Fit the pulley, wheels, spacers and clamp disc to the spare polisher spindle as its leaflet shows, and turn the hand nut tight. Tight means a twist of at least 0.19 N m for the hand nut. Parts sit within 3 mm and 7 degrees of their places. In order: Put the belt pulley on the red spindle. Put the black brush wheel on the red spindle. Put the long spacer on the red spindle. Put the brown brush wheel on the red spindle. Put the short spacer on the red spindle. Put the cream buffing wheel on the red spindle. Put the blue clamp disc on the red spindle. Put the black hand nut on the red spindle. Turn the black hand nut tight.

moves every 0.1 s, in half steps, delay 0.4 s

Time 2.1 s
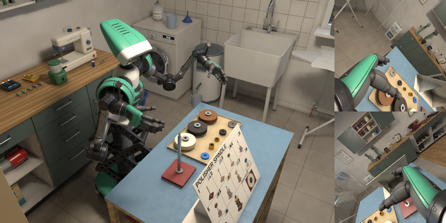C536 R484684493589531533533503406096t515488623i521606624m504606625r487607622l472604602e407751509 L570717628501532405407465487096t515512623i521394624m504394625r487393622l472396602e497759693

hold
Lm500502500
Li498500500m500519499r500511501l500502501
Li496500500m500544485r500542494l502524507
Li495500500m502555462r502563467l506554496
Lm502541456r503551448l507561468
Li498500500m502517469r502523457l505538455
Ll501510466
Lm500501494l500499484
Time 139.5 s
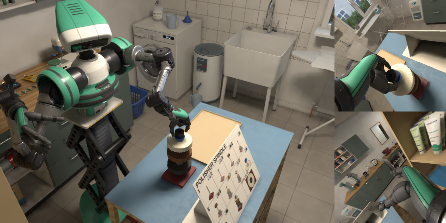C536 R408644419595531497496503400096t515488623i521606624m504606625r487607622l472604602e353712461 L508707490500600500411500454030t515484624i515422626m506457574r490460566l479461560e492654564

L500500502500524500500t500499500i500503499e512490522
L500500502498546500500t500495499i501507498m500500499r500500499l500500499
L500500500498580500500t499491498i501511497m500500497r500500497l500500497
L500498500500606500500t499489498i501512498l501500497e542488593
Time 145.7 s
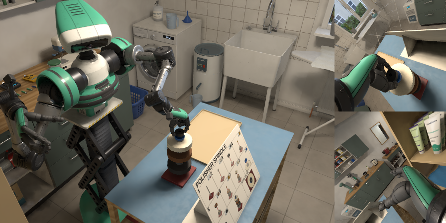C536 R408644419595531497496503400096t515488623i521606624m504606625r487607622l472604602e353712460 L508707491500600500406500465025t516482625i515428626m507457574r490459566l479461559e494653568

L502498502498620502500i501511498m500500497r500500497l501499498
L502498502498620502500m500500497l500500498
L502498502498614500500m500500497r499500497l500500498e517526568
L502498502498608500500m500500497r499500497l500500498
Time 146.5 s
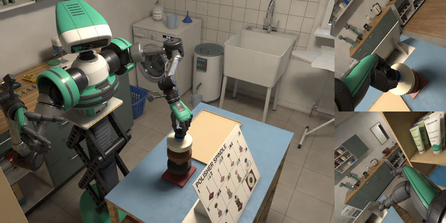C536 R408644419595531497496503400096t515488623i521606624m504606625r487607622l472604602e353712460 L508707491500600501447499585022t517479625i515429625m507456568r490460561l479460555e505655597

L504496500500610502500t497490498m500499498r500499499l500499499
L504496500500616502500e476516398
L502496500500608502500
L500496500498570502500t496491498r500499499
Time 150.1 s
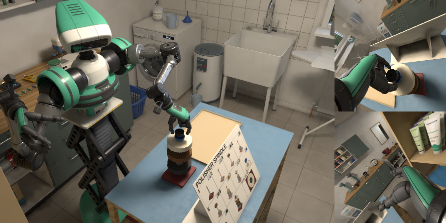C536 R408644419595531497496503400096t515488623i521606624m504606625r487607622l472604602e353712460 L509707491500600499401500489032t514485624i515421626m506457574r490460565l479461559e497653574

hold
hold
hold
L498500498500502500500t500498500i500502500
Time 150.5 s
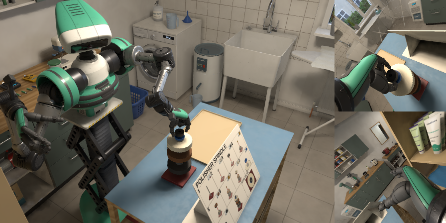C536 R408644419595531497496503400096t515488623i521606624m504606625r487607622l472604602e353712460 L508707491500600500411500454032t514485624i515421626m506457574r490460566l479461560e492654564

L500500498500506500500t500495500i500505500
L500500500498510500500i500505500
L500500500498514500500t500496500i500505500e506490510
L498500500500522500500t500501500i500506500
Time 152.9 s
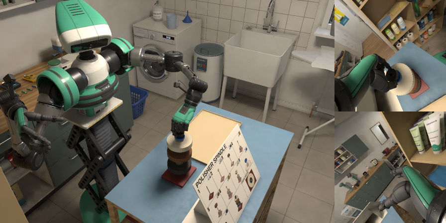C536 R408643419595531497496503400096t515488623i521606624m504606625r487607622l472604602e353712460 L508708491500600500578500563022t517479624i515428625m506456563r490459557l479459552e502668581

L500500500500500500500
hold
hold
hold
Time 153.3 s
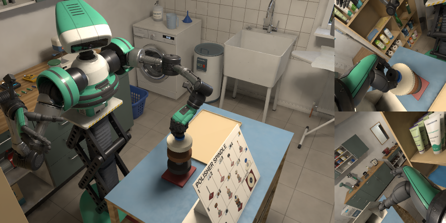C536 R408643419595531497496503400096t515488623i521606624m504606625r487607622l472604602e353712460 L508708491500600499585501552023t516479624i515428625m506455563r490458556l478458551e500668577

hold
L500500500500500500500
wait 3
L502498498502492502500t498494499i501508499
L504496496502478502500t499499500i500502500
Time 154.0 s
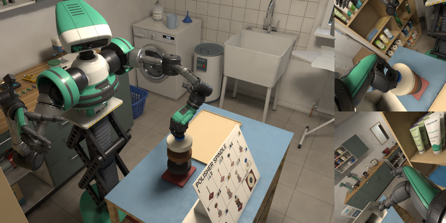C536 R408643419595531497496503400096t515488623i521606624m504606625r487607622l472604602e353712460 L508708491500600499585500552023t516479624i515428625m506455563r490457555l478458551e500668578

L506498498502440500500t500501500i500499500
L504498500502404500500i500499500e530492593
L502500502500388500500t501502500i500498500
L498498502498390500500t501503500i500498500
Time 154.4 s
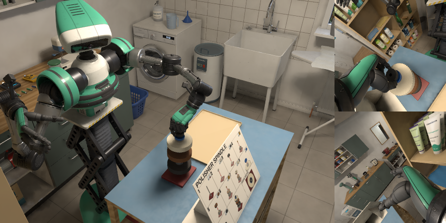C536 R408644419595531497496503400096t515488623i521606624m504606625r487607622l472604602e353712460 L508708491500600500582500557024t515480624i515428626m506455563r490457555l478458551e501668579

L496498502498394500500t500504500i500495500m500501503r500501502l500501501
L496498500498396500500m500501506r500504504l501503503
L498500500500398500500r500501505l501502505
L500500498500396500500m500500506r500501503
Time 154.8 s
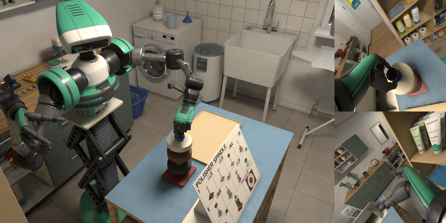C536 R408644419595531497496503400096t515488623i521606624m504606625r487607622l472604602e353712460 L509708490500600501536499593027t516481624i515426626m506455563r490457555l478458551e505667592

L500500498500392500500m500500506r500500506l500500502
L500500498500386498500l500500503
L500498500500380498500r500500504
L500500500502376498500l500500503
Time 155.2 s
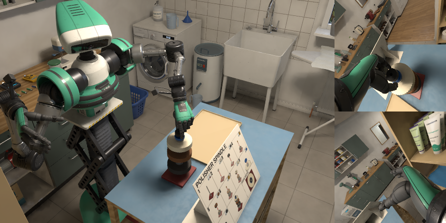C536 R408643419595531497496503400096t515488623i521606624m504606625r487607622l472604602e353712460 L508707491499600501459499591032t515485624i515421626m506456569r490459560l479461555e505658599

L500498500502374500500r500500501e462496391
L498500500504374500500
L498500500504376500500e442498393
L496504502504412500500e451490423
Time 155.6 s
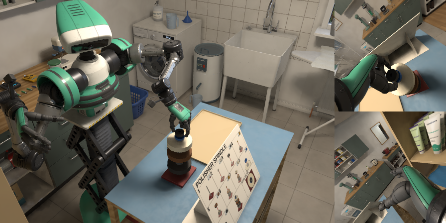C536 R408643419595531497496503400096t515488623i521606624m504606625r487607622l472604602e353712460 L508707491499600499406500534032t515485624i515421626m506456574r490459565l479461558e502654585

L496498500502458500500
hold
hold
hold
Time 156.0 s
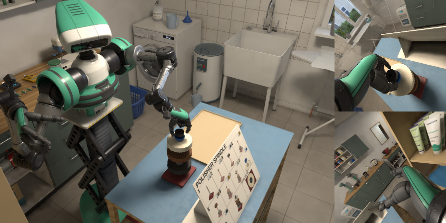C536 R408644419595531497496503400096t515488623i521606624m504606625r487607622l472604602e353712460 L509708491500600499408499462032t515485624i515421626m506456574r490459566l478461559e495655569

hold
L500500500502504498500t500498500i500502500
L500500502502506498500t500495500i500505500
L500500502500510500500i500506500
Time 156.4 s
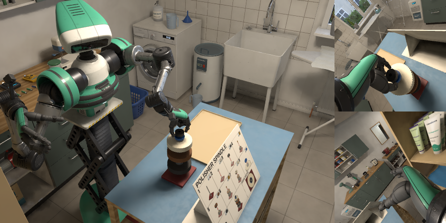C536 R408643419595531497496503400096t515488623i521606624m504606625r487607622l472604602e353712460 L508707491499600500411499454032t515485624i515421626m506456574r490459566l478461559e491653564

L502498502500512500500t500496500i500506500
L500498502500520500500t500496500i500506500
L500498502500534500500t500501500i500503500
L500500500500566500500t499496499i500505499
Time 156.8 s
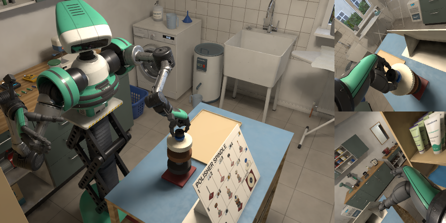C536 R408644419595531497496503400096t515488623i521606624m504606625r487607622l472604602e353712460 L508708491500600501410501456027t516482624i515424626m506456574r490459566l478461559e492653564

L502500500500598500500t499491499i501509498m500500498r500500498l501500498e541488583
L500500502500616500500t499487498i501512497m500500497r500500497
L500498504500620502500m500500497l501500497e538500603
L500498504500620502500t499487498i501511498m500500497r500500497
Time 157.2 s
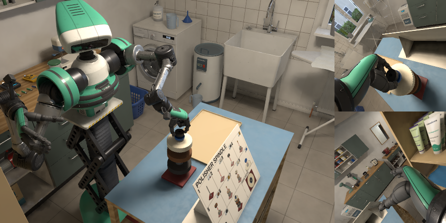C536 R408644419595531497496503400096t515488623i521606624m504606625r487607622l472604602e353712460 L508707491500600500404500473025t516482625i515427626m506456574r490459566l478461559e494652568

L502498502500620502500i501512498m500500497r500500497l500500498e524520590
L502498502498616502500t498488498m500500497l500500498
L502498502498610502500i502513497m500500497r500500497l500499498
L504498504498604502500
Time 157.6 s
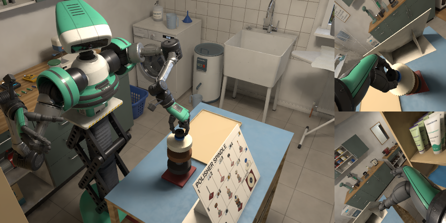C536 R408644419595531497496503400096t515488623i521606624m504606625r487607622l472604602e353712460 L508708491500600501418499558022t517480624i515429625m506456570r490460563l479461556e503652589

L504498502498602502500t497489498m500500497r499500497l500499498
L504498502498602502500e500536482
L504496502500604502500
L504496500500608502500m500499498r500499499l500499498
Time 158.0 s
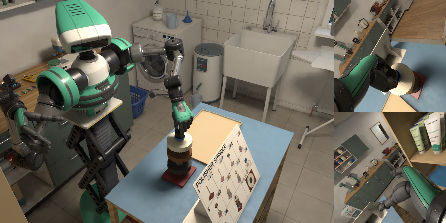C536 R408644419595531497496503400096t515488623i521606624m504606625r487607622l472604602e353712460 L508708491501600501480499598022t517479625i515428626m506456566r491460559l479460554e506658599

L504498500500614502500
L504498500498610504500
L502496500498572504500t497490498r500499499
L502496500500530502500
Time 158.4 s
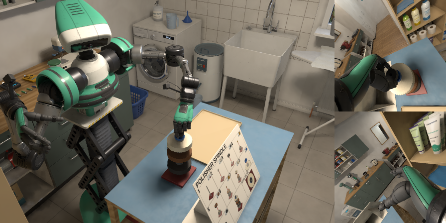C536 R408643419595531497496503400096t515488623i521606624m504606625r487607622l472604602e353712461 L508708491501600501540498592022t517479625i515428626m506456564r490460558l478459552e505664595

hold
Lr500499499
L500500500500500500500
hold
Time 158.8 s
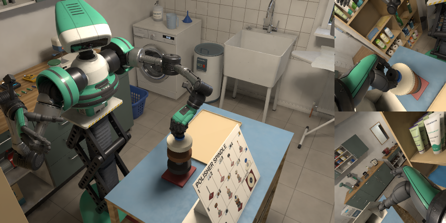C536 R408644419595531497496503400096t515488623i521606624m504606625r487607622l472604602e353712461 L508708491500600500585500553022t517478625i516428626m506455563r490458556l478459551e500667578

hold
L502498500
hold
L500500500
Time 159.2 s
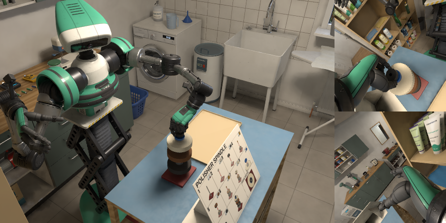C536 R408643419595531497496503400096t515488623i521606624m504606625r487607622l472604602e353712461 L508708491500600500586499552022t516478625i515428626m506455563r490457556l478458551e500667577

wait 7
L502498500500492500500t499492498i501510498
L504498498500478500500t499497500i500504500
L506498498500438500500t500501500i500499500
L504498500500402500500i500499500e530494597
L502500504500388500500t500502500i500498500
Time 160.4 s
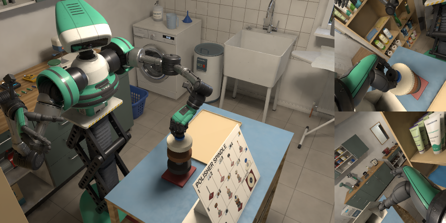C536 R408644419595531497496503400096t515488623i521606624m504606625r487607622l472604602e353712461 L508708491500600500585500552022t515479625i515428626m506455563r490457556l478458551e500667577

L500498504498390500500t501502500i500498500
L498498502498394500500t500505500i500495500m500501502r500501502l500501501
L498498500498398500500m500501505r500503503l501503503
L498500498500400498500m500502507r500502506l500501504
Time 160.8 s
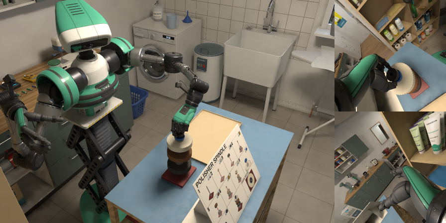C536 R408644419595531497496503400096t515488623i521606624m504606625r487607622l472604602e353712461 L509708491501600501552499585025t515480625i515426626m506455563r490457556l478458551e505666592

L500500498500396498500i500500499m500501507r500501504l500501503
L500500500500392498500m500500506r500500503l500500506
L500500500498386498500r500499504
L500500500500378498500
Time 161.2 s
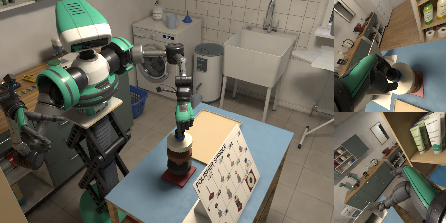C536 R408643419595531497496503400096t515488623i521606624m504606625r487607622l472604602e353712461 L508708491500600501484499599031t515485625i515421626m506456566r490460558l478461553e506659600

L500500498500374498500m500500501r500500502e470486397
L500498498502374498500m500500501r500500502
L498498500502374500500e452498391
L496502502504378500500r500500501e442496393
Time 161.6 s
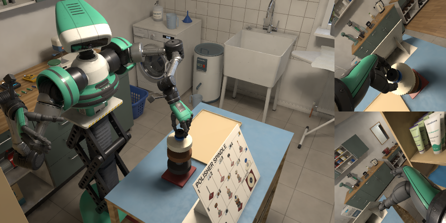C536 R408643419595531497496503400096t515488623i521606624m504606625r487607622l472604602e353712461 L508708491500600500428500570032t515485625i515421625m506457573r490460563l478461558e504656594

L498500502504412500500
hold
L498500502502490500500e490494488
hold
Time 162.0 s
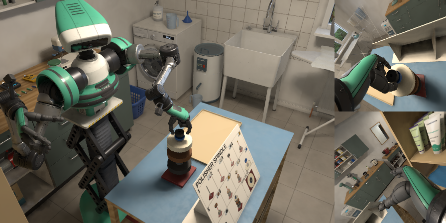C536 R408644419595531497496503400096t515488623i521606624m504606625r487607622l472604602e353712461 L509708491500600499400500491032t515485625i515421625m506457574r490459566l478461559e498654574

hold
hold
L500498500
Lt500498500i499501501
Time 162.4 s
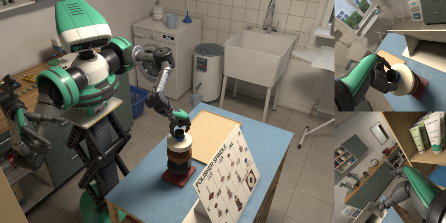C536 R408644419595531497496503400096t515488623i521606624m504606625r487607622l472604602e353712461 L508708491500600500411501454032t515485625i515421625m506456574r490459566l478461559e491653564

L500498502500502500500t500495500i499504501
L500498502498506502500i500505500
L500500500498508502500t500495500i500506500
L500500500500512500500t500499500i500507500
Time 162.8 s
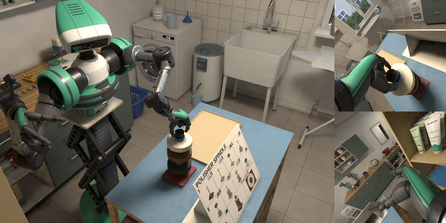C536 R408643419595531497496503400096t515488623i521606624m504606625r487607622l472604602e353712460 L508708491500600501411501454032t515485625i515421625m506456574r490459566l478461559e491653564

L500500500500520500500t500500499
L502498502500530500500t500497499i500503499
L500500500500558500500t500491498i501506498m500500498r500500499l501500499
L500500500500592500500t500487498i502510497m500500497r500500497l501500497e539490577
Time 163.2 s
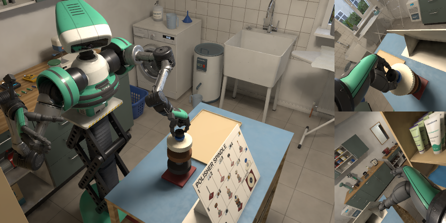C536 R408643419595531497496503400096t515488623i521606624m504606625r487607622l472604602e353712460 L508708491500600500409499458025t515481625i515427626m506456574r490459566l478461559e492653565

L500498502500614500500t499487498i502510498m500500497
L502498504498620500500m500500497r500500497e540498605
L502498504498620500500i501510498m500500497r500500497l501500498
L502498502498620502500m500500497l501499498
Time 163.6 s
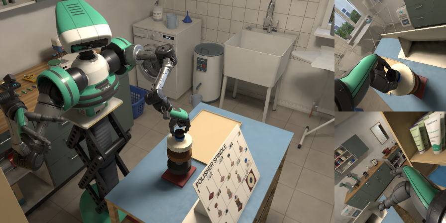C536 R408644419595531497496503400096t515488623i521606624m504606625r487607622l472604602e353712461 L508708490500600500401500486024t516481624i515429625m506456573r490459565l479461559e497652574

L502498502500616502500m500500497r500500497l500499498e517524572
L504498502498610500500t498489498i501511498m500500497l500500498
L504498502498604500500m500500497r500500497l500500498
L504496502498602502500
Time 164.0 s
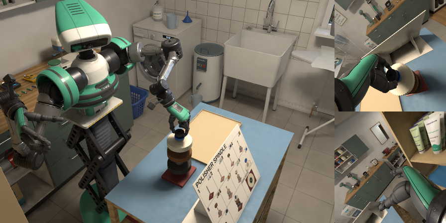C536 R408643419595531497496503400096t515488623i521606624m504606625r487607622l472604602e353712461 L508708491500600501422500563023t517480624i516429625m506456569r490460561l479461555e504653593

L502498500498602502500t497490498m500499497r499499498l500499498
L504498500498606502500e497540458
L502498500498610502500
L502496500498614502500r500499499l500499499
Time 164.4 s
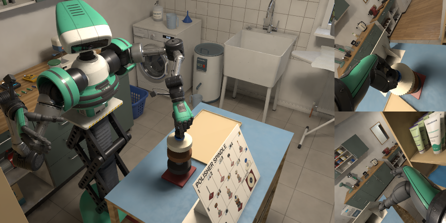C536 R408643419595531497496503400096t515488623i521606624m504606625r487607622l472604602e353712460 L508708491500600501485499599022t517479624i515428625m506456565r491460558l479460553e506660599

L502498500498612502500
L500498500498580502500
Lr500498499
hold
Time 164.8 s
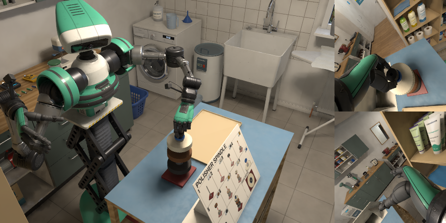C536 R408643419595531497496503400096t515488623i521606624m504606625r487607622l472604602e353712461 L508708491501600500554499584022t516478624i515427625m506455563r490459557l479459551e504667588

hold
L502498502502492500500t499495499i501507499r499500500e502494508
L502498500502478500500t501500500i500501500r500501500e510490522
L502498500502440500500t501501500i500499500
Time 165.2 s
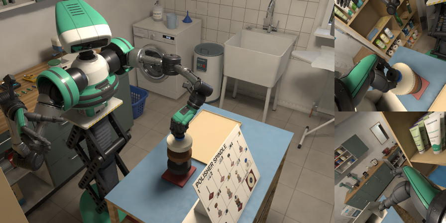C536 R408644419595531497496503400096t515488623i521606624m504606625r487607622l472604602e353712460 L508708491500600499585501553022t516478624i515428625m506455563r490457556l478458551e500668577

L502500502500404500500t501502500i500499500
L500500504500388500500t501502500i500498500
L498498504498390500500t500503500i500498500e515466580
L496500500498394500500t500504500i500495499m500501504r500501503l500500502
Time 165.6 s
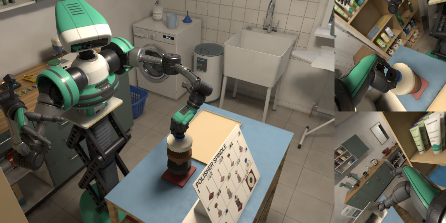C536 R408643419595531497496503400096t515488623i521606624m504606625r487607622l472604602e353712461 L508708491500600500582500558023t515479624i515427626m506455563r490457556l478458551e501667579

L498498498498398500500m500500506r500501504l500501503
L498502498498398500500i500498500m500500506r500502507l501502506
L500500500500394500500t500501500m500500506l500501504e496478486
L500500500500388500500m500501505r500500504
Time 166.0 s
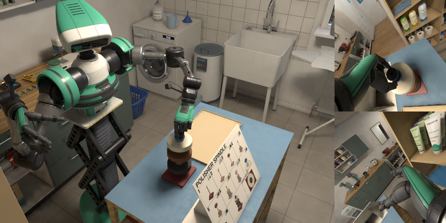C536 R408643419595531497496503400096t515488623i521606624m504606625r487607622l472604602e353712461 L509708491500600501527499596027t516481624i515424626m506455563r490458556l478458551e506664596

L500498500500382500500m500501504r500500502l500500502
L500498498500378498500m500500502r500500502e478476414
L498498498502374498500r500500502
L498500498504374498500l500500501e456480389
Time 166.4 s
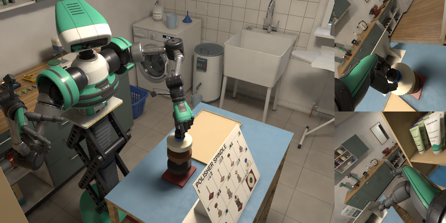C536 R408644419595531497496503400096t515488623i521606624m504606625r487607622l472604602e353712461 L508708491499600500450499586031t516484624i515421625m506456571r490460563l478460556e505656597

L498500500504374500500
L500498500502380500500
L496502502502418500500l501501501
L496502502504462500500
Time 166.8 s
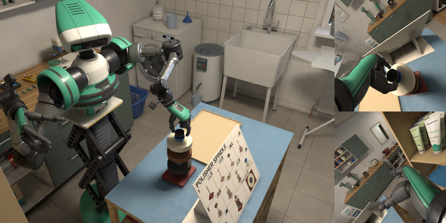C536 R408644419595531497496503400096t515488623i521606624m504606625r487607622l472604602e353712461 L508708491499600499402499521031t515485624i515421626m506456574r490460565l478460558e499652579

hold
hold
L500498502
hold
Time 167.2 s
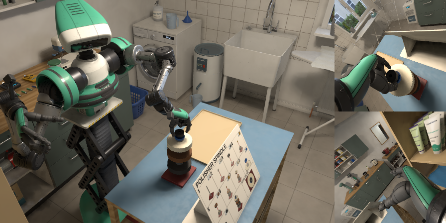C536 R408644419595531497496503400096t515488623i521606624m504606625r487607622l472604602e353712461 L508708490500600499410499457031t515485624i515421626m506456574r490460566l478460559e493654566

hold
hold
L500498500
hold
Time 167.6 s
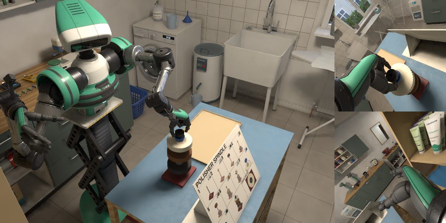C536 R408644419595531497496503400096t515488623i521606624m504606625r487607622l472604602e353712461 L508708491500600500411500454031t515485624i515421626m506456574r490460566l479461559e492654564

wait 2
L500500500498504500500t500495501i500505500
L500500502498506498500e504490508
L500500502500510498500i500505500
L500500502500512500500t499500500i500506500
L500502502500520500500i500506500
L502500502500534500500i500506500
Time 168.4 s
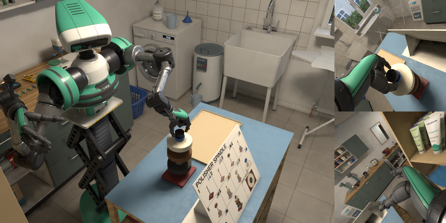C536 R408644419595531497496503400096t515488623i521606624m504606625r487607622l472604602e353712461 L508708491500600500411499455028t516483624i515423626m506456574r490460566l479461559e492654565

L502500500500566500500t500493499i500504499
L500500500500598500500t500488498i501507498m500500498r500500498l500500498e539484581
L500498502500616500500t501484497i502510497m500500497r500500497
L500498502500620500500m500500497l501500497
